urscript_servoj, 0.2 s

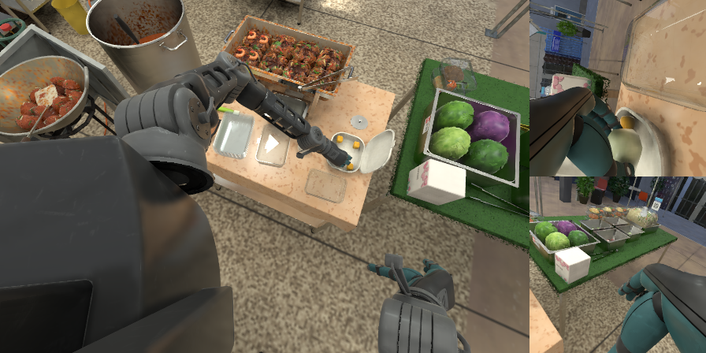R joints 51 27 -63 126 26 -95 84, 452 14 400, 4 28 -96, 100 -6 3, 96, tips 15 -12 123, 21 106 124, 4 106 125, -13 107 122. L joints 15 60 -56 81 155 8 -142, 518 436 63, 49 40 -78, -64 77 0, 37, tips 15 -19 124, 21 -71 125, 4 -70 125, -12 -65 122. Torso joints 452. Base. Camera 165 56 890, 3 36 -93, 100 -9 0
servoj([0.8898, 0.4745, -1.0938, 2.2048, 0.4606, -1.6546, 1.4585]) # right
rq_move(0) # right
set_thumb([0.015, -0.012, 0.123]) # right
set_index([0.021, 0.106, 0.124]) # right
set_middle([0.004, 0.106, 0.125]) # right
set_ring([-0.013, 0.107, 0.122]) # right
servoj([0.2681, 1.0450, -0.9819, 1.4167, 2.6993, 0.1416, -2.4700]) # left
rq_move(156) # left
set_thumb([0.015, -0.019, 0.124]) # left
set_index([0.021, -0.071, 0.125]) # left
set_middle([0.004, -0.070, 0.125]) # left
set_ring([-0.012, -0.065, 0.122]) # left
set_torso([0.452])
set_base([0.000, 0.000, 0.0000])

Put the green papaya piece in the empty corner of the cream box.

servoj([0.2338, 0.9900, -0.9336, 1.3567, 2.6393, 0.1197, -2.4657]) # left
rq_move(196) # left
set_thumb([0.016, -0.032, 0.122]) # left
set_index([0.020, -0.062, 0.123]) # left
set_middle([0.004, -0.066, 0.124]) # left
set_base([0.000, 0.000, -0.0002])
